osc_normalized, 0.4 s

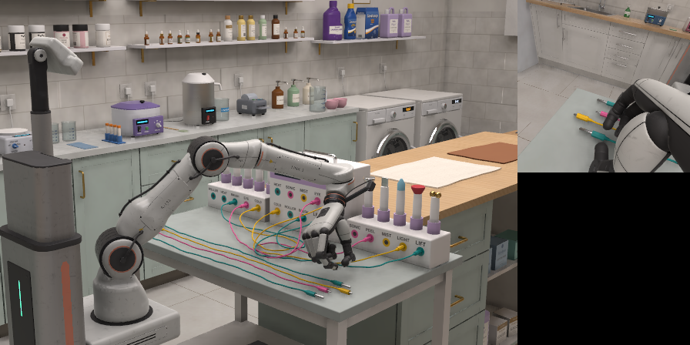R 499 -419 38, -7 -42 -90, -100 0 8, 13, tips 24 43 154, 24 91 157, 9 62 105, -14 57 94, -30 55 84. Base. Camera -1011 -1597 746, 69 69 -22, 70 -71 0

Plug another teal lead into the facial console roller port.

[-0.103, 0.000, -0.091, 0.000, 0.000, 0.000, 0.85, 0.006, 0.008, 0.000, 0.002, -0.011, 0.001, 0.000, 0.000, 0.000, 0.007, -0.001, 0.000, 0.000, 0.000, 0.000, 0.000, 0.000, 0.000]
